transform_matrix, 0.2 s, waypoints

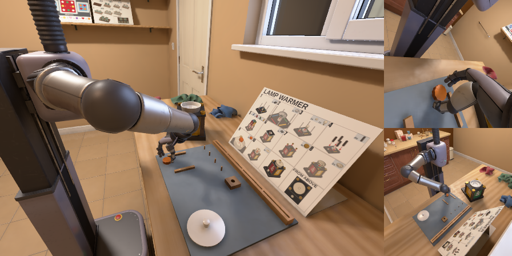R 349 -162 33, 0 0 -100, -50 87 0, 47, tips 13 10 105, 20 70 106, 5 70 105, -8 34 55. Base. Camera 232 -715 458, 33 82 -47, 93 -36 2
matrix: -0.868 -0.497 0.000 0.349 -0.497 0.868 -0.001 -0.162 0.000 -0.001 -1.000 0.033; gripper: 0.047; thumb: 0.013 0.010 0.105; index: 0.020 0.070 0.106; middle: 0.005 0.070 0.105; ring: -0.008 0.034 0.055
base: 0.000 0.000 0.000

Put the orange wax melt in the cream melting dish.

matrix: -0.868 -0.497 0.002 0.349 -0.497 0.868 -0.001 -0.163 -0.001 -0.002 -1.000 0.024; gripper: 0.049; thumb: 0.013 0.009 0.104; ring: -0.008 0.034 0.056
